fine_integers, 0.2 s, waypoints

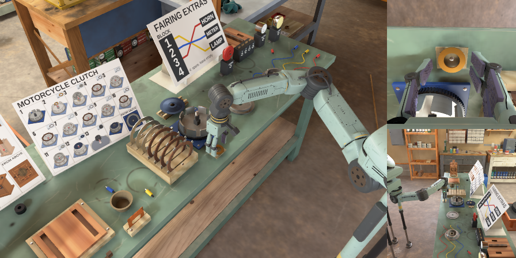R 642 323 858, 0 0 -100, -35 94 0, 66. Base. Camera -79 797 1837, 62 -32 -72, -47 -88 -1
64187,32348,85822,-5586,30875,3,6564,0,0,0

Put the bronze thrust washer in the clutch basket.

64159,32350,84774,-5591,30876,4,4261,2,1,0
